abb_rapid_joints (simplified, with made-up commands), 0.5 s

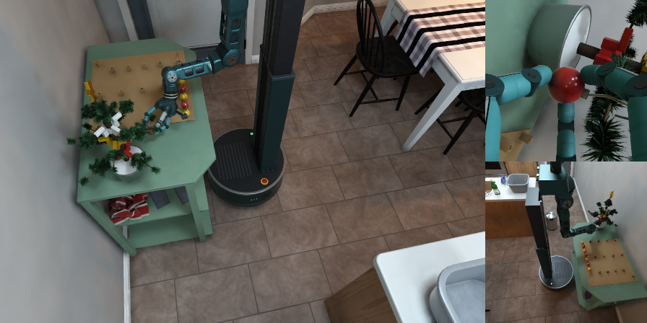R joints -14 -1 93 24 -76 -23, 478 213 941, 64 65 -41, 49 6 87, 33, tips 0 -25 152, 21 12 152, -22 13 152. Torso joints 830. Base. Camera 288 1121 2048, -12 -52 -85, -98 20 2
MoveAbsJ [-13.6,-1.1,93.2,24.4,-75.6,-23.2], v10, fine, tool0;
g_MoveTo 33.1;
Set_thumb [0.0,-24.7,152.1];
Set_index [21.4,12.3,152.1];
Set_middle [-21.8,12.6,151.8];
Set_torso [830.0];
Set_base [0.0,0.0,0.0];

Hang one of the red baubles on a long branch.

MoveAbsJ [-12.2,0.4,88.0,24.9,-73.2,-25.4], v50, fine, tool0;
g_MoveTo 18.2;
Set_thumb [0.0,-17.0,149.1];
Set_index [11.6,6.5,148.1];
Set_middle [-12.1,6.8,147.9];
